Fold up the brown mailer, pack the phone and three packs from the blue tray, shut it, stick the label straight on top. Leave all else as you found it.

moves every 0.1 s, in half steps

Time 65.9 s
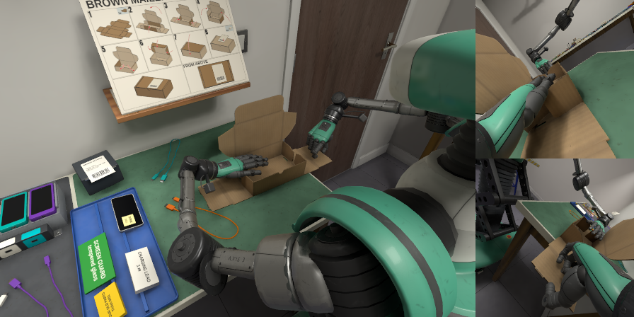C539 R578662449491599488434485427028t518517608i517575607m506544574r490540566l478539559e653600420 L507662413546588512422547458029t556396574i526357597m505346602r483356597l460376585e480621320

R487468495503500498500 Lt502501501l500503503
R480460492505498496500t497503498 Ll500504504
R472452488505498496500 Lt501501501l500503503
R463452482t496504497e492480506 Lt503502501l500501500
R453458479502500499500t497504498e486480508 Lt501501501
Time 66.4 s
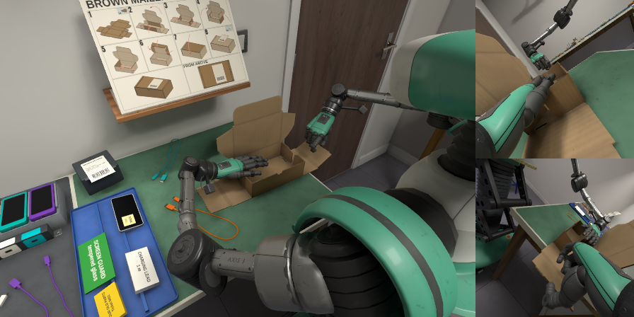C539 R574652447493599491434489426027t518517607i517575607m506544574r490540566l478539559e653597421 L506662413546588513422547458030t556396575i526357597m505346602r483356597l460379587e479621320

R448470476 Ll500499499
R455482478 Lt500501501
R467488485
R481496494
Rt499500500 Lt502501500
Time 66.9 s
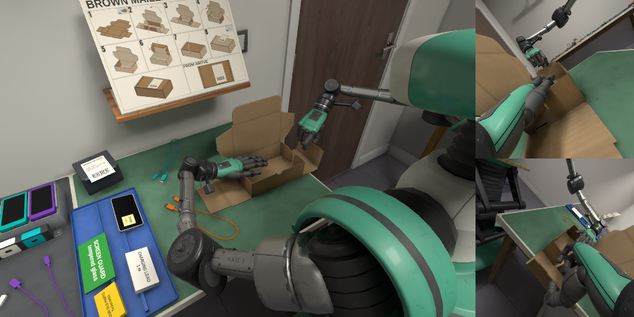C539 R565647442494599492434490426024t516520605i517575607m506544574r490540566l478539559e650595422 L506662413546588512422547458029t554396575i526357597m505346602r483356597l460377585e480620320

R496502501t499499500 Lt501501500
Lt503501500
Rt499499501
R502494503 Ll499502502
R508482504499498498500 L506528491
R528492515 L507528490493498497500t501501501
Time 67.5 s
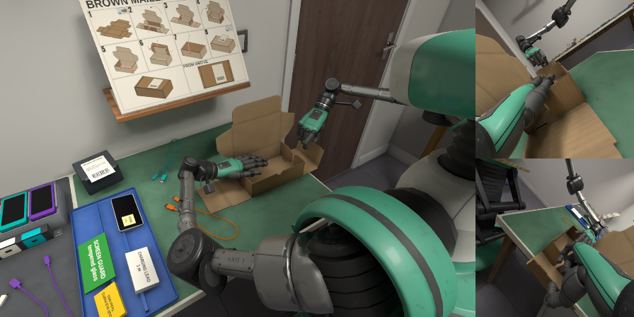C539 R566645443494599492434490426025t515519606i517575607m506544574r490540566l478539559e650594422 L506662413546588512422547458029t555396574i526357597m505346602r483356597l460378585e480621320

R553524529t499499500 L507528490l500501502
R560558536 L509530489494496499500
R549578531 L509530489l501501501
R519574513t501500500e498518497 L508530487496496498500l501500501
R488556497500500500500e488512501 L506530488496496498500
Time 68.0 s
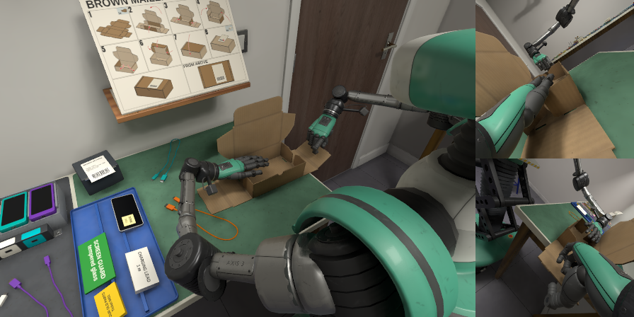C539 R577658448494599491434489425026t515518606i517575607m506544574r490540566l478539559e654598420 L507662412546588513424547455028t553395574i526357597m505346602r483356597l460378586e479621317

R464524484498506501500 L508530487t503502502
R456498480495516506500 L507530485496498498500l500501501e499504488
R453480479491526509500 L506530488t504503502e499504491
R452476481491536511500 Lt505503501
R453474479493538510500t500501500 Lt506503501l499501501
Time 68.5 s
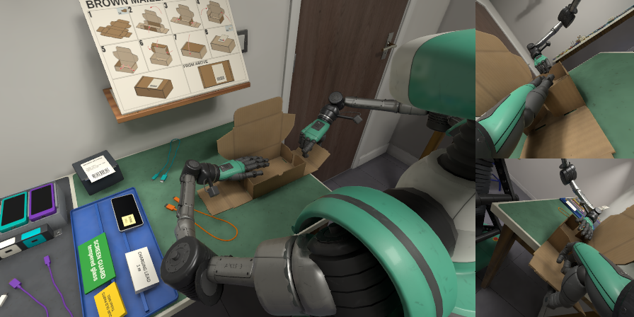C539 R567658444487598488424483438026t516518606i517575607m506544574r490540566l478539559e654599420 L508662411546588514425547453029t553396575i526357597m505346602r483356597l461377585e478621315

R455470478493536507500
R459464478498526501500 Lt504502501
R461458476504512492500 Lt503502501
R458456476510502483500 L504530492
R451460473515498472500t500502499 Ll499500500
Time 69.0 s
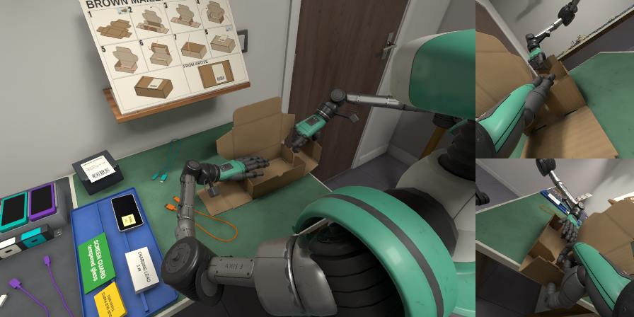C539 R558648439488599492413485453028t517517607i517575607m506544574r490540566l479540559e656596420 L508662411546588514425547453029t556396575i526357597m505346602r483356597l460377586e478621315

R445470471518500467500t500503499e439460524
R441478469520500466500l501499500e426458524
R446486472516500471500t500504499l501499501
R458494479511500477500t499504499
R473500490507500485500l500499501
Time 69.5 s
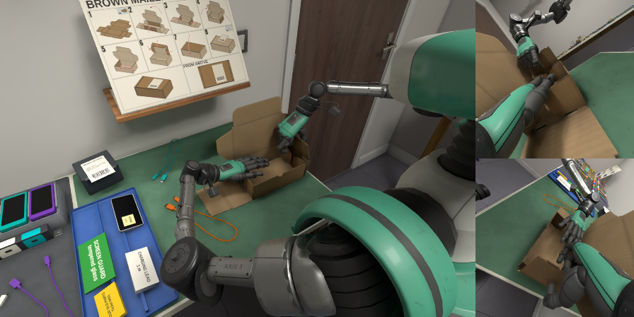C539 R546642432513599506413514452026t517518607i517575607m506544574r490540566l479539560e640587425 L508662411546588514425547453030t556396575i526357597m505346602r483356597l460377585e478621315

R488500497 Ll499500500
Lt502501501
hold
Rt500503499 Ll500501500
Lt503502500
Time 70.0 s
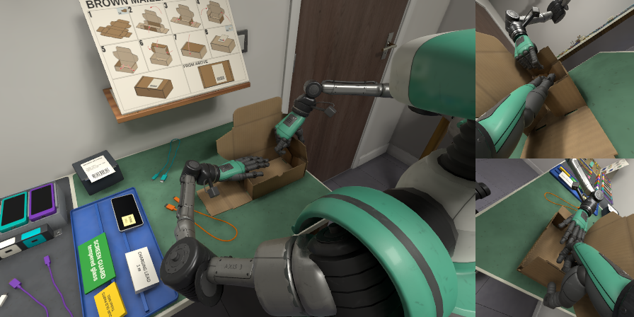C539 R545642432516598508414517452026t516519606i517575607m506544574r490540566l479539560e638587425 L508662411546588515425547453029t556396575i526357597m505346602r483356597l460377585e478621315

R500498503 Lt503502500
R506486505498500501500 Lt503502500l499500500
R516470508496500505500t499502499l501500499 Lt502501501l499499499
R528450515494500512500 Lt503502501
R540440521490500517500 Ll499500500
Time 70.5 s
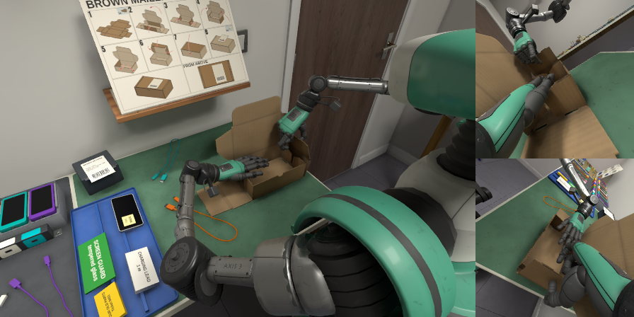C539 R548637433512599506413513452024t516521606i517575607m506544574r490540566l479539560e642586425 L508662411546588514425547453029t555396574i526357597m505346602r483356597l460376583e478621315

R554444530486500522500l500501500
R560458536485500523500t500498501 Lt503502501
R553474533488500521500e559502482 Lt505502502l499501502
R538486525491500514500 Lt504502502l499502502
R519494513495500506500
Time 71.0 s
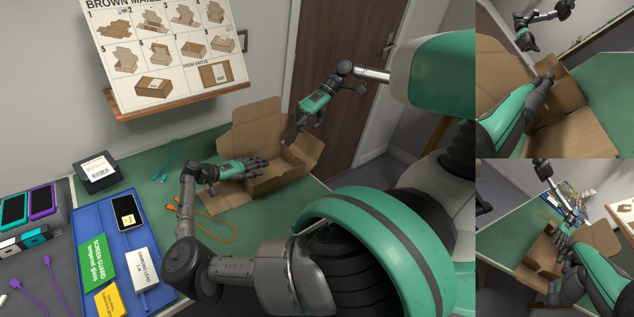C539 R560626440494600496413492452025t516519606i517575607m506544574r490540566l479540560e657586421 L508662411546588514425547453029t556396574i526357597m505346602r483356597l460376584e478621315

Rl500499500 Lt503502501l500502502
Ll500502503
hold
Lt503502501
Lt502502501l499501501
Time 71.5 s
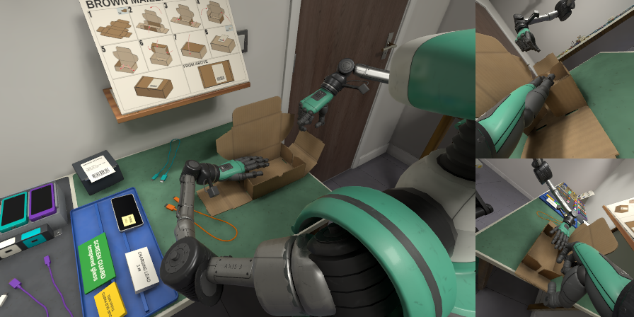C539 R561626440493600495413492452025t516519606i517575607m506544574r490540566l479539560e658586420 L508662411546588514425547453029t555396574i526357597m505346602r483356597l460378586e478621315

Rt501499502i500502504m500500502 Lt502501501
Rt502493510i500510512m499502515 Lt504502501
Rt502483516i503521517m498515536 Lt503502501
Rt500474514i504526512m499547547 Lt501501500
Rt498477507i505519504m501558534 Ll499500500
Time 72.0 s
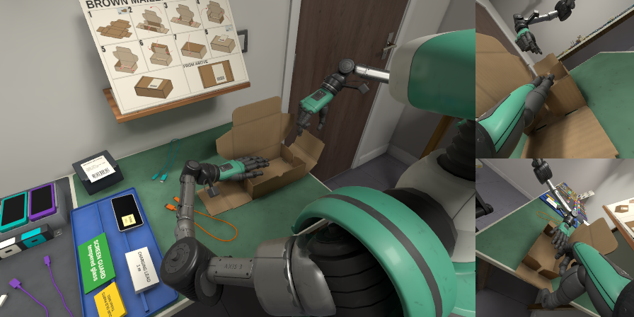C539 R561626440493600495413492452060t518503622i518597625m504558611r490540566l479539560e658586420 L508662411546588514425547453029t554396574i526357597m505346602r483356597l460378586e478621315

Rt499485501i505508500m502543514 Lt502501501
Rt498494499i504502500m502523501
Lt501501501l500501500
Rm500505500 Lt499500501l500501500
Rt500501500i500497501m500499500 Ll501500500
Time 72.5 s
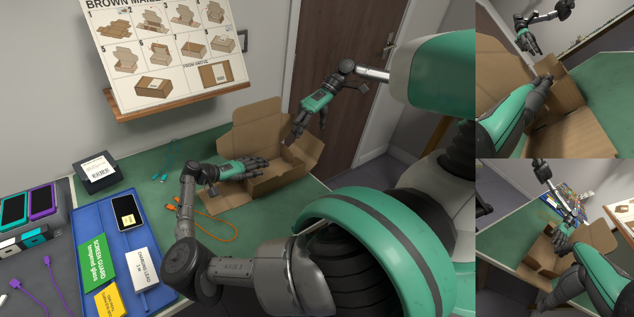C539 R561626440493600495413492452096t515488623i524606624m507606625r490540566l479539560e658586420 L508662411546588514425547453028t552395574i526357597m505346602r483356597l460378585e478621315

R502502503498500501500t500506501i500490501m500492500 Lt500500501l500499500
R507502507498500504500t500511501i500485501m500488500 Lt501501501l499499500
R519504513496500508500t500515501i500488500m500488500 Lt502502500l499501501
R528504519494500509500t500513501i500489500m500488500 Lt501501500
R535504522493500510500t500512500i500488500m500488500 Lt504502501l500502502
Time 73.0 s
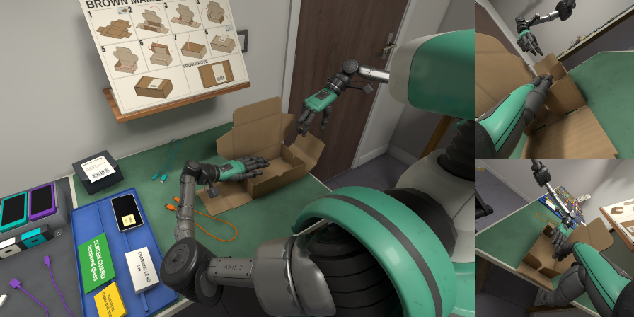C539 R565627442489599493413486452072t515503625i524589625m506591625r490540566l479539560e661587419 L508662411546588515425547453028t550394574i526357597m505346602r483356597l460377585e478621315

R537502520494500512500t500513500i500488500m500488500 Lt503501501
R538502519494500512500t500511500i500490500m500488500
R537504520493498510500t500509500i500495500m500495500
R538504522491498511500t500503500i500497500m500495500 Lt502502501
R536504523492500513500t500503500 Lt503502501
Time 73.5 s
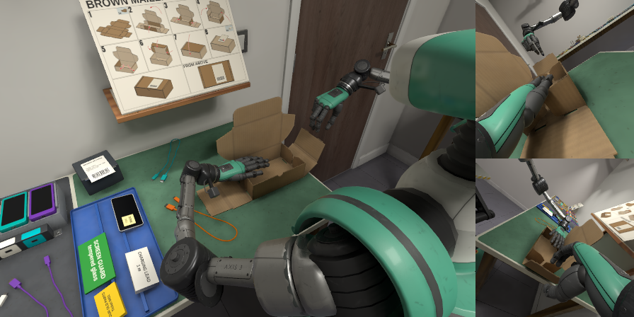C539 R574627446478597487416475453044t515518625i524575626m506577625r490540566l479539560e667589416 L508662411546588515425547453028t550394574i526357597m505346602r483356597l460377585e478621315

R534512520492500513500t500502499i500497499m500497499 Lt503502501
R529522516492500513500t499500500i500499500m500499500 Lt504502501
R517536510492500513500t500501500
R502544503493500510500i500501500
R490548497494500509500t500501500e496512501 Lt503501501
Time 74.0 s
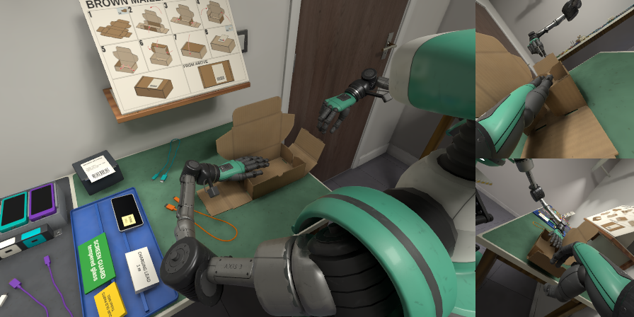C539 R580633449467593481419462455040t515519624i524574625m506575625r490540566l479539560e671592413 L508662411546588515425547453028t551395574i526357597m505346602r483356597l460377585e478621315

R485546493494500509500e494512502 Lt502501501l499501502
R484546492496500508500e492514503 Lt501501500
R484548492495500506500
R485540496496500505500 Ll500503503
R485530496496500505500 Lt502501501l500504504
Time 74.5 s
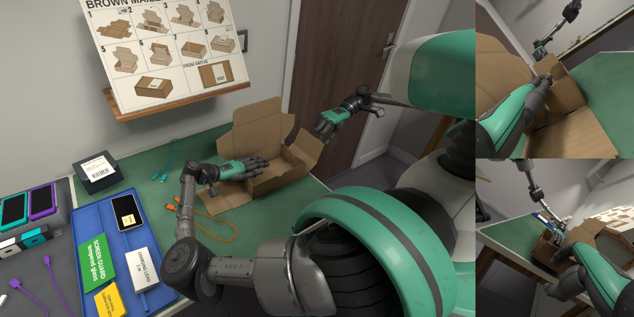C539 R577644446461589477422455457040t515519624i524574625m506575625r490540566l479539560e669596414 L508662411546588515425547453028t549395574i526357597m505346602r483356597l460378586e478621315

R484514494496500505500 Lt503501501l500503503
R479502491496500505500 Lt502500501l499500500
R470492485495500511500 Lt501501501l499499499
R458488479492500516500
R452490475488500518500 Lt501501501l500499499
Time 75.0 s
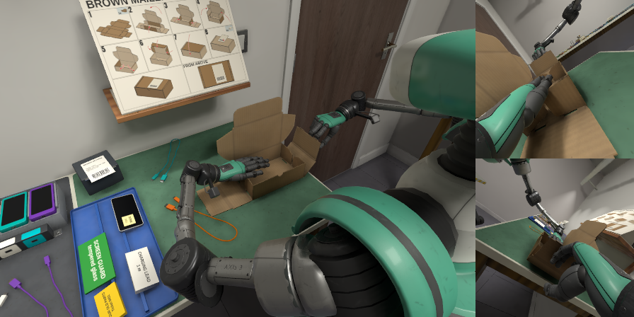C539 R570644443454585473426447459040t515519624i524574625m506574625r490540566l479539560e667599414 L508662411546588515425547454027t548394574i526357597m505346602r483356597l460378587e478621315

R450490475490500517500e486528501 Lt501501501l500499499
R449492473491500514500e483536497 Ll500499498
R446492472494500512500e480538497 Ll500499498
R447498474e479532498 Lt502501500
R450506475e477530499 Ll499500500
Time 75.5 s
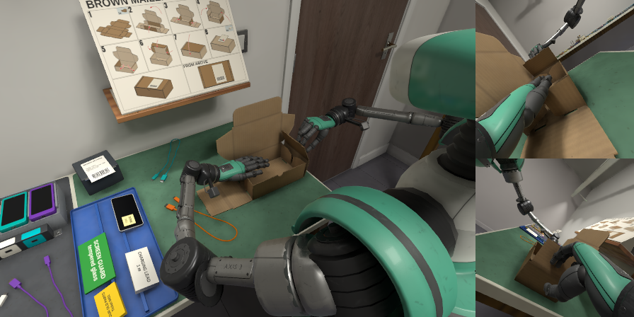C539 R557642435445577468433436462040t515519624i524574625m506574625r490540566l479539560e662607414 L508662411546588515425547453027t547394574i526357597m505346602r483356597l460376583e478621315

R454510477503500493500e478522501
R460512479507500485500i500501501e482510506 Lt503501501
R466512483512500479500 Ll500502502
R470520485516500471500m500503501 Lt502501501
R479522491516500474500m500503501 Ll500502502
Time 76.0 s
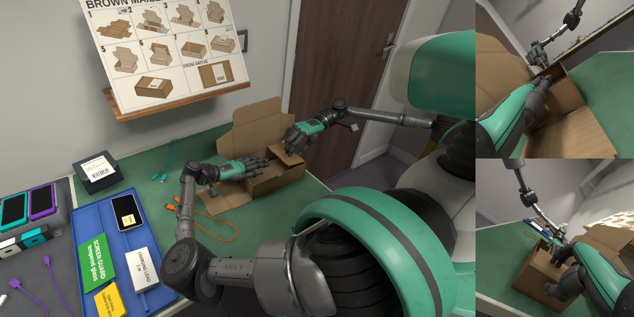C539 R549644430456586474425449458040t515519624i524575626m506574625r490540566l479539560e657608416 L508662411546588515425547453027t548394574i526357597m505346602r483356597l460377584e477621315

R488526497510500483500 Ll500502502
R494528499504500492500 Lt502501501l499501501
R496530501502500496500
R496530501502500496500i500500499
R496528501502500496500 Lt502501501l500500501
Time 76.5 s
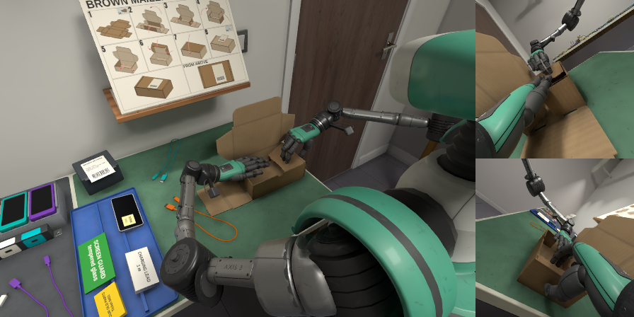C539 R547651430464591479421458455042t515518624i524575626m506576625r490540566l479539560e655608417 L508662411546588515425547453027t548394574i526357597m505346602r483356597l460378585e477621315

R496528501504500492500i500499499m500499500 Lt503501501
R496530501507500485500i500499500 Lt503502501l500502502
R496532501509500481500t500503500 Lt504502501l500502502
R496534501508500480500t501507499i500498500m500497499r500499501l500501499 Lt505503501
R497532500504500485500t501508499m500496499r500499500l501500497 Lt505502501l500501501
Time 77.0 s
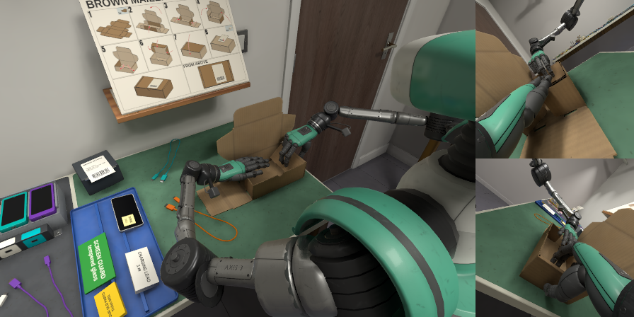C539 R547653430473595486417470453041t515519624i524575625m506575625r490541561l479539559e653606418 L508662411546588515425547453027t548394575i526357597m505346602r483356597l460378586e478621315

Ri500497500r500500499l501500497 Lt505502501l500501501
Rl501501497
Rt500505499i499500500m500499500l501501498 Lt505502501l499500500
Rt500504499i500501500m500501500l500501498 Lt505502500
R501524502t500503500
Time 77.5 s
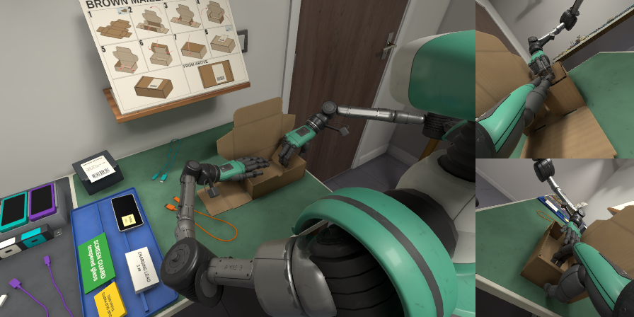C539 R547654430477596488416474452039t515519624i523574625m506573624r490543558l479540555e652606419 L508662411546588514425547453028t550394575i526357597m505346602r483356597l460378586e478621315

R501520502t500508499i500498500m500499500r500498504l500500501 Lt505502500
R501512502498500494500e497492502
R501504502501502487500r500498505 Ll499500501
R500494500504502482500
R500488500506500481500i500497499m500497499 Ll499500501
